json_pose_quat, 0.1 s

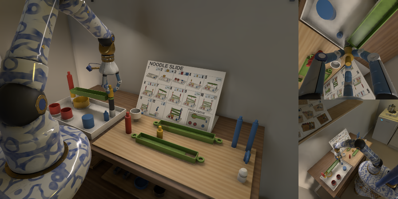R 532 136 163, 0 2 -100, 99 16 0, 22, tips 0 -19 146, 16 9 146, -17 9 146. Base. Camera -151 -484 554, 78 45 -44, 50 -87 0
{"arm": {"position": [0.532, 0.136, 0.163], "rotation": [0.008, -0.647, -0.762, -0.006], "gripper": 0.022, "thumb": [0.000, -0.019, 0.146], "index": [0.016, 0.009, 0.146], "middle": [-0.017, 0.009, 0.146]}, "base": [0.000, 0.000, 0.000]}

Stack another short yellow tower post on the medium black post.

{"arm": {"position": [0.532, 0.135, 0.159], "gripper": 0.007, "thumb": [0.000, -0.006, 0.140], "index": [-0.002, -0.002, 0.136], "middle": [0.000, 0.000, 0.137]}}
